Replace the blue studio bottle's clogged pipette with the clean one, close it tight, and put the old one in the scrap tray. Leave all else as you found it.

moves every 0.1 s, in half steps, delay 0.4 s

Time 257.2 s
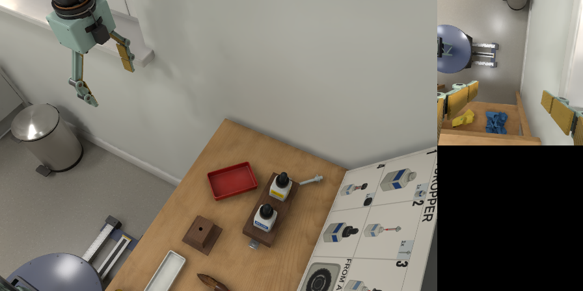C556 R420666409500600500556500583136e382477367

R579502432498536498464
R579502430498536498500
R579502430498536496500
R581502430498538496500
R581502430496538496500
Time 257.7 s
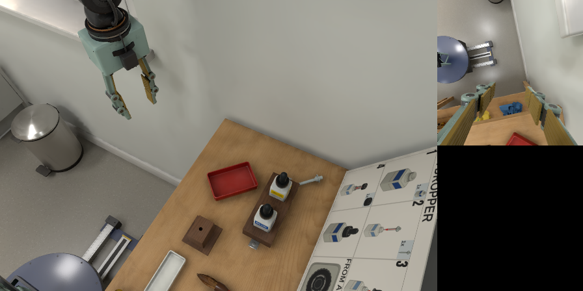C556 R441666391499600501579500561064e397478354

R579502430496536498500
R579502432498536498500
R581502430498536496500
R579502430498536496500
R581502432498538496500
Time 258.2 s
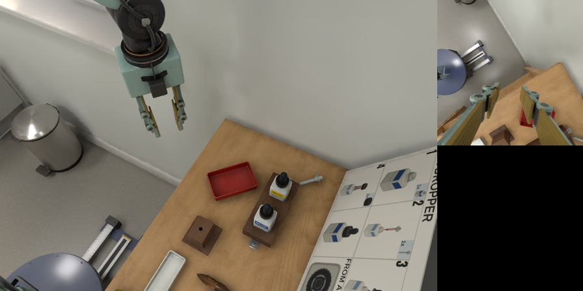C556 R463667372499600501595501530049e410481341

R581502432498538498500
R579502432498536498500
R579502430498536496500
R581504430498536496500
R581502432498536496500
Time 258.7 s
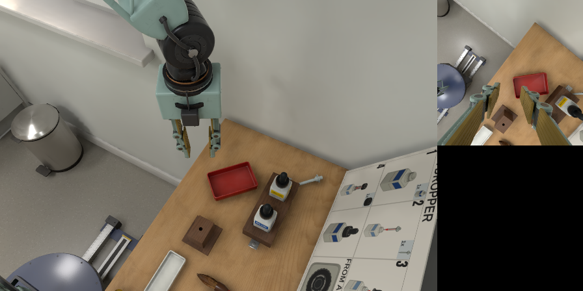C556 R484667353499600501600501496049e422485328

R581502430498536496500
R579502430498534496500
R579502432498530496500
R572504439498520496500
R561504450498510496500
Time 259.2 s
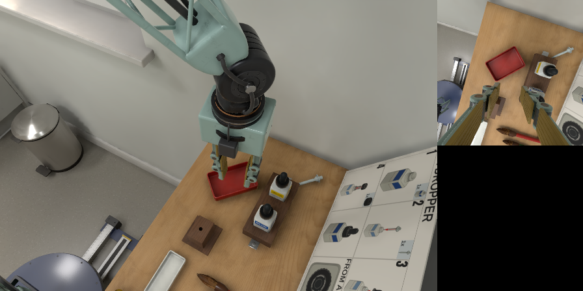C556 R506667334498600501593502462049e433492315

R538500467
hold
R502500500
hold
hold
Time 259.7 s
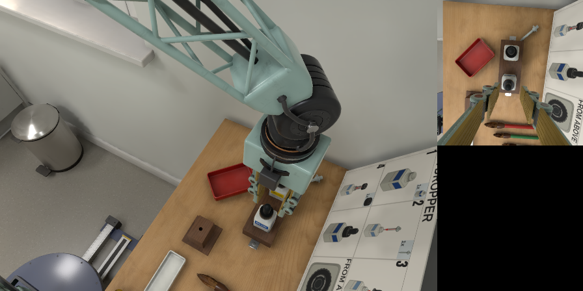C556 R525668318499600501583502445049e442500304

R492508507500508500500
R483522513500520500500
R481536515500530500500
R489542509500534500500
R496544502500534500500
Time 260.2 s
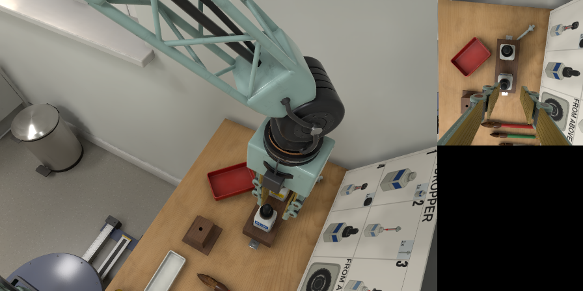C556 R525668318500600500583500444049e443501303

R498546500500534500500
R500540502500528500500
R500530502500518498500
R500520500500510498500
hold
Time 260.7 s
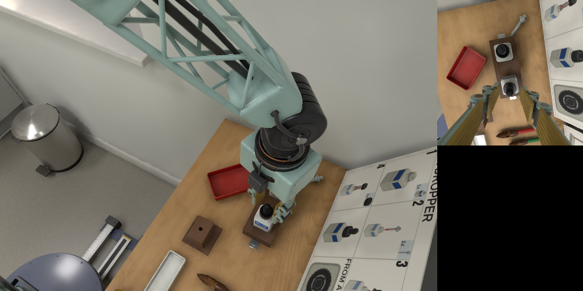C556 R522680320499600500561500421049e446506306

hold
R498498500500500500472
hold
R500500500
hold
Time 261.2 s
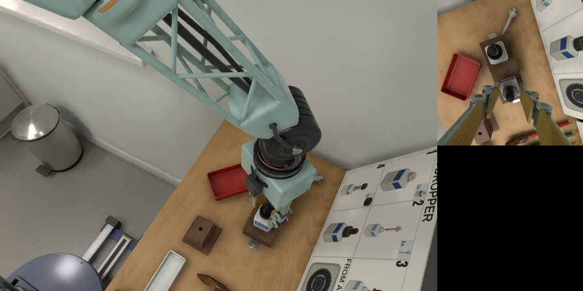C556 R522684320500600500553500415049e448509306

hold
hold
hold
R500500500500478500500
R500500500500444500500
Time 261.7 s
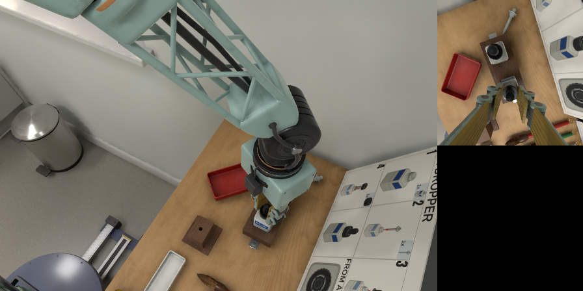C556 R522684320500600500553500415032e448509306

R500500500500424500500
R500500500500418500500
R500500500500418500500
R500500500500418500500
R500500500500418500500
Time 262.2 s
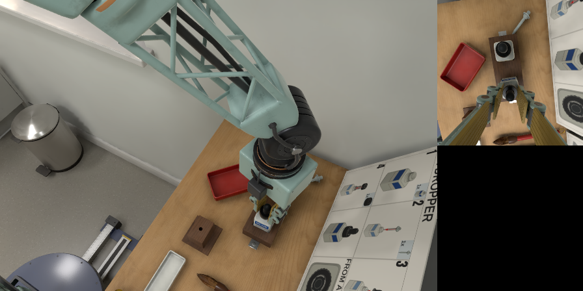C556 R522684320500600500579500439032e448509306

R500500500500418500500
R500500500500418500500
R502500500500418500500
R502500500500418500500
R502500500500418500500
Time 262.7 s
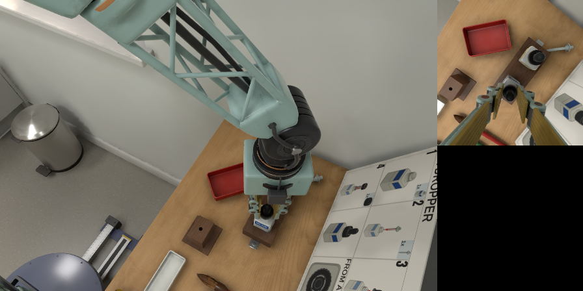C556 R522684320500600500599500512032e448509306

R500500500500418498500
R500500500500418498500
R500500500500418500500
R502500500500418500500
R500500500500418500500
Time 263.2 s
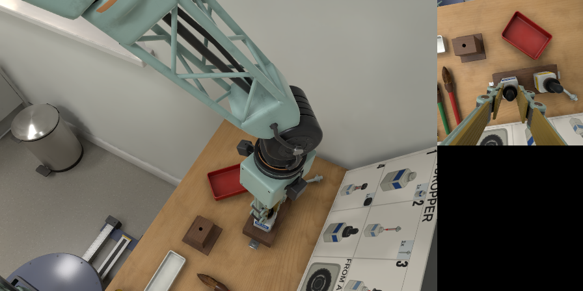C556 R522684320499600500568500573032e448509306

R500500500500418498500
R500500500500418500500
R502500502500418500500
R502500502500418500500
R500500500500418498500
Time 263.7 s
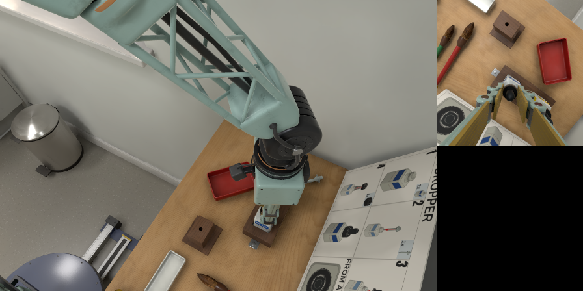C556 R522684320500600500490500599032e448509306

R500500500500418498500
R500500500500418500500
R500500500500418500500
R500500500500418500500
R500500500500418500500
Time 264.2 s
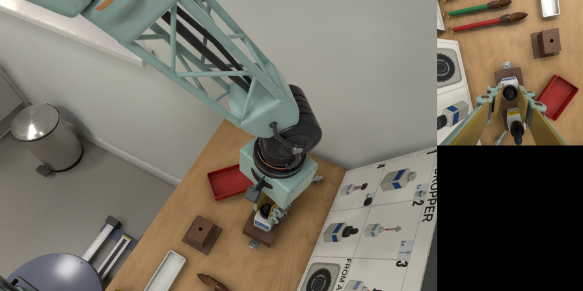C556 R522684320500600500428500569032e448509306

R500500502500418500500
R500500500500418500500
R500500500502418500500
R500500500500418500500
R500500500500418500500
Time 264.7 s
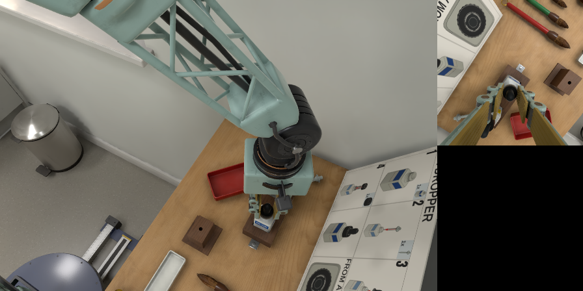C556 R522683320500600500400500499032e448509306

R500500502500418500500
R500500500500418500500
R500500500500416500500
R500500500500418500500
R500500500500428500510
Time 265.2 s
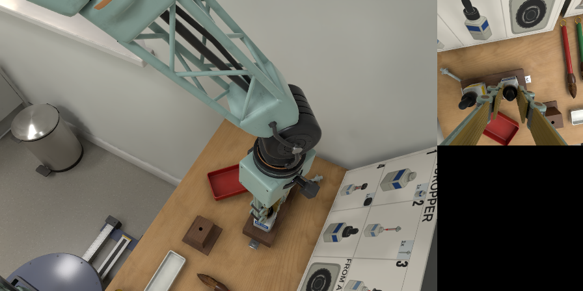C556 R522683320500600500435500424032e448509306

R500500500500460500509
R500500500500488500500
hold
R500500500500512500500
R500500500500542500500
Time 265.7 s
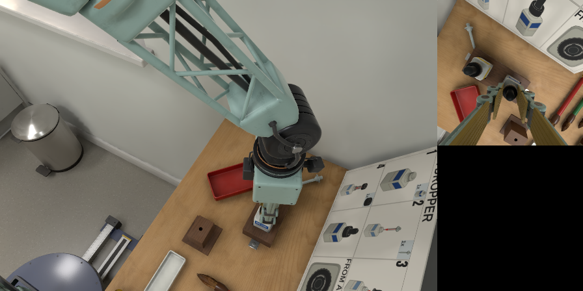C556 R522683320500600500495500400038e447508306

R500500500500570500500
R500500500500582500500
R500500500500582500500
R500500500500582500500
R500500500500582500500
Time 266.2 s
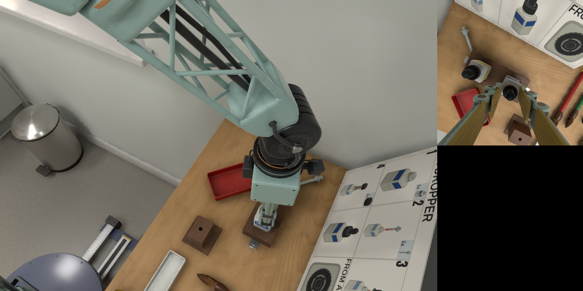C556 R522683320500600500467500405041e447509306

R500500500500580500500
R500500500500580500500
R500500500500582500500
R500500500500582500500
R500500500500582500500
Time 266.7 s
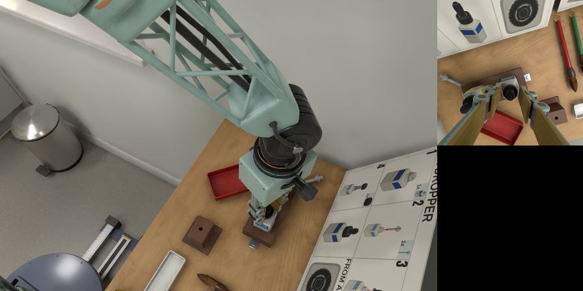C556 R522683320500600500414500449041e448509306

R500500500500582500500
R500500500500580500500
R500500500500582500500
R500500500500582500500
R500500500500580500500
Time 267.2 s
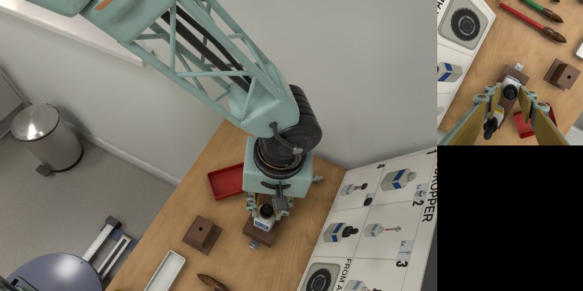C556 R522683320500600500405500530041e448509306

R500500500500582500500
R500500500500582500500
R500500500500580500500
R500500500500580500500
R500500500500582500500
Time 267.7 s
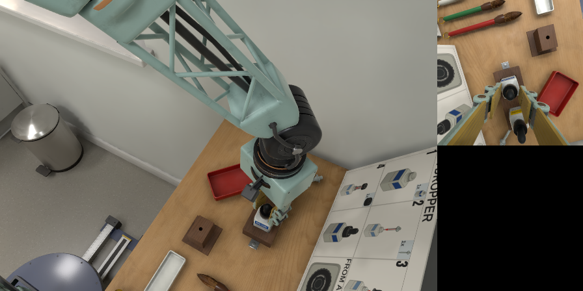C556 R522683320500600500446500584041e448508306

R500500500500582500500
R500500500500582500500
R500500500500582500500
R500500500500582500500
R500500500500582500500
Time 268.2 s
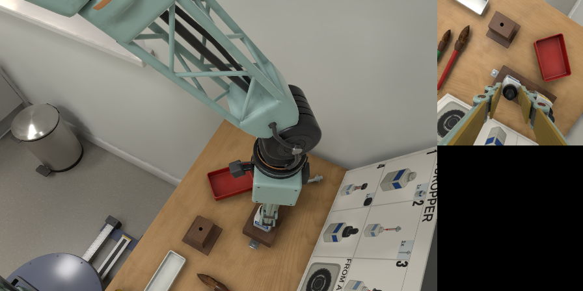C556 R522683320500600500520500598041e447508306

R500500500500580500500
R500500500500556500500
R500500500500524500500
hold
R500500500500498500481
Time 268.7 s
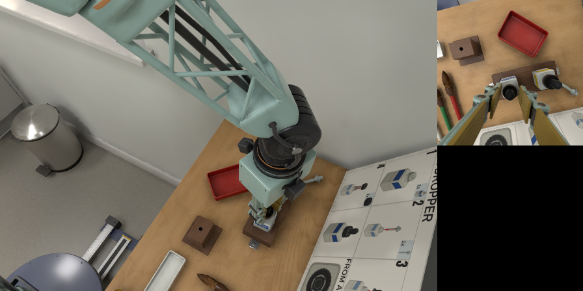C556 R522683320500600500583500556041e447508306

hold
hold
hold
hold
hold
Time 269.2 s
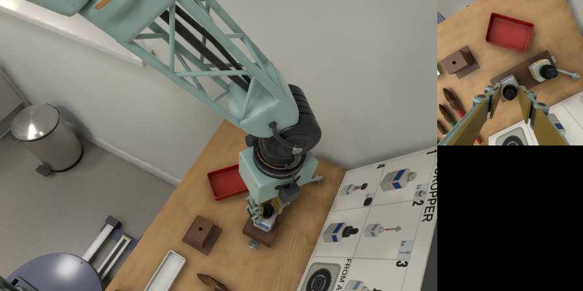C556 R522683320500600500592500540041e447508306

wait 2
R500500500500466500500
R500500500500432500500
R500500502500418500500
R500500502500418500500
R500500500500418500500
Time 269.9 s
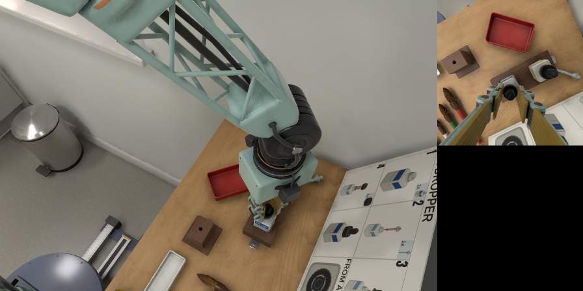C556 R522683320500600500592500540032e447508306

R500500500500418500500
R500500500500420500500
R500500500500420500500
R500500500500418500500
R500500500500418500500
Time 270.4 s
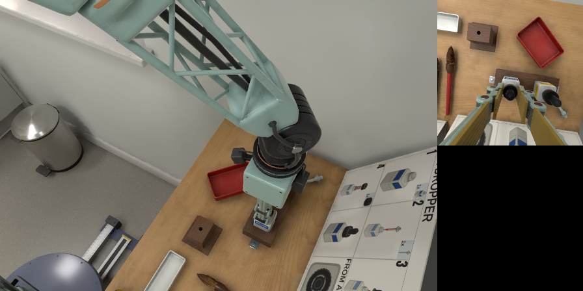C556 R522683320500600500535500594032e447508306

R500500500500418500500
R500500500500418500500
R500500500500418500500
R500500500500420500500
R500500500500420500500
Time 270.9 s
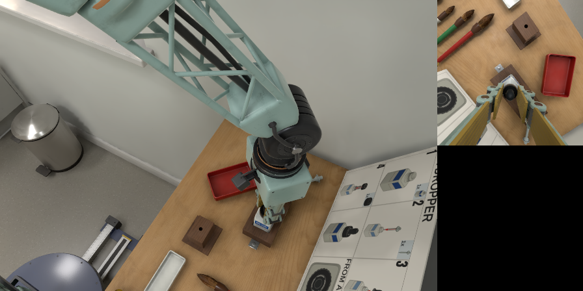C556 R522683320500600500467500594032e447508306

R500500500500418500500
R500500500500418500500
R500500500500418500500
R500500500500418498500
R500500500500418498500
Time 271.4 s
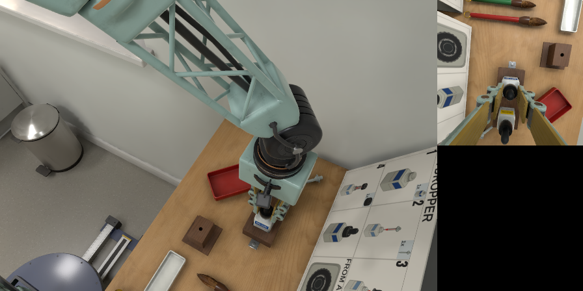C556 R522683320500600500408500538032e447508306

R500500500500418500500
R502500500500418500500
R502500500500420500500
R500500500500420498500
R500500500500418498500
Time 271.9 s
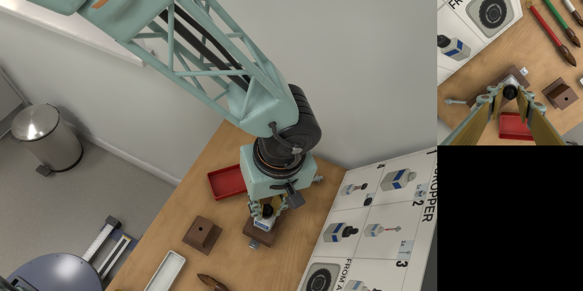C556 R522683320500600500405500470032e447508306

R500500500500418498500
R502500500500418500500
R502500500500436500510
R500500500500470500509
hold
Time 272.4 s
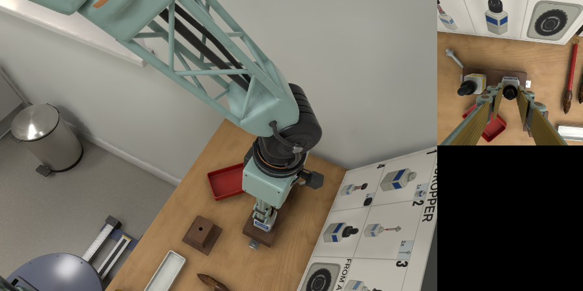C556 R522683320500600500453500412032e447508306

hold
hold
hold
R500500500500518500500
R500500500500552500500
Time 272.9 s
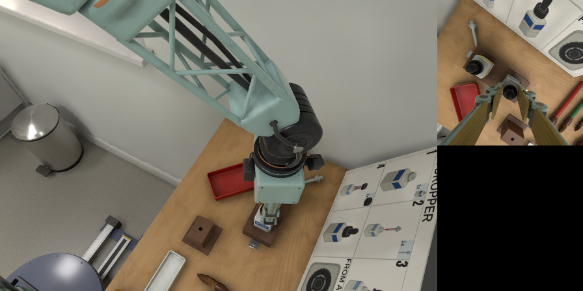C556 R522683320500600500496500400041e447508306

R500500500500576500500
R500502500500582500500
R500502500500582500500
R500500500500584500500
R500498500500584500500
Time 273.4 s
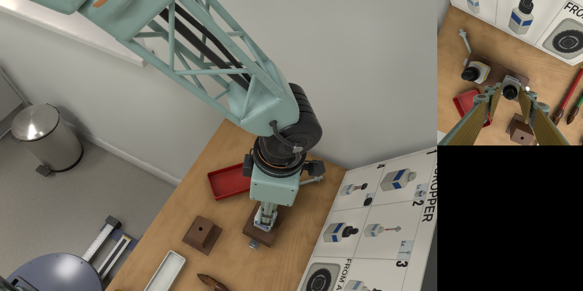C556 R522683320500600500463500407041e447508306

R500500500500582500500
R500500500500582500500
R500500500500582500500
R500500500500582500500
R500500500500582500500
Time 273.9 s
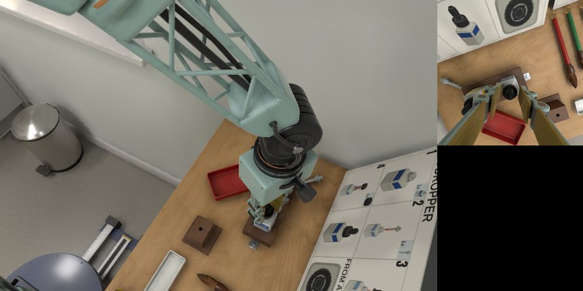C556 R522683320500600500411500454041e447508306

R500500500500582500500
R500500500500582500500
R500500500500582500500
R500500500500582500500
R500500500500582500500
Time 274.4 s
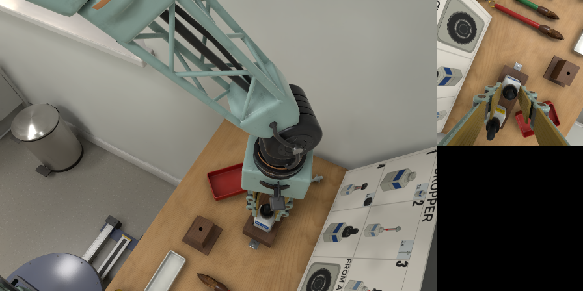C556 R522683320500600500404500529041e447508306

R500500500500582500500
R500500500500582500500
R500500502500582500500
R500500502500582500500
R500502500500584500500
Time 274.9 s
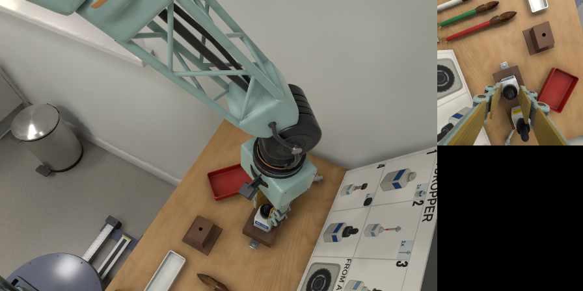C556 R522683320500600500460500591041e447508306

R500500500500582500500
R500500500500582500500
R500500500500582500500
R500500500500582500500
R500500500500582500500
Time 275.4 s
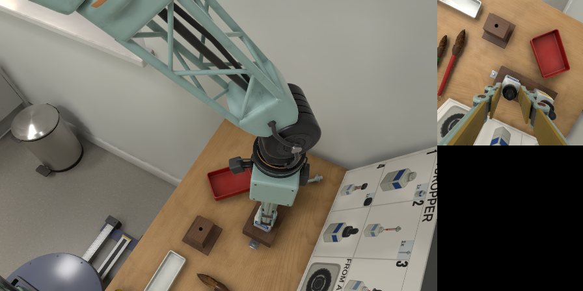C556 R522683320500600500536500593041e447508306

R500500500500582500500
R500500500500582500500
R500500500500582500500
R500500500500582500500
R500500500500582500500
